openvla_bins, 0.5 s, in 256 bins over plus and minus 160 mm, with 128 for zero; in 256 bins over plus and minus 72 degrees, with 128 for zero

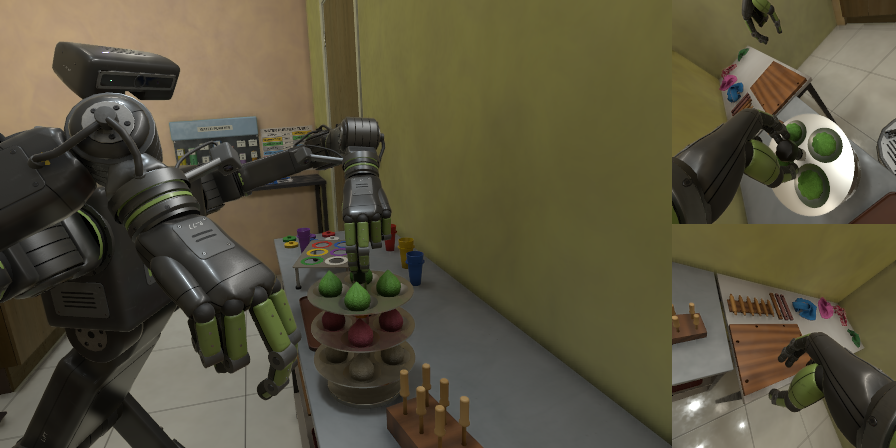R -77 124 364, 7 96 26, 84 9 -54, 43, tips 15 17 125, 24 76 125, 6 76 125, -10 40 66, -22 39 59. L 38 59 707, 8 96 27, 3 -27 96, 39, tips 15 -20 124, 23 -74 125, 6 -74 125, -10 -40 66, -21 -39 59. Base. Camera 479, -7 -97 -25

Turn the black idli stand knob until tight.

128 128 128 128 128 128 116 128 128 128 128 128 128 128 128 128 128 128 128 128 128 128 128 128 128 123 46 107 105 128 128 128 128 128 128 128 128 128 128 128 128 128 128 128 128 128 128
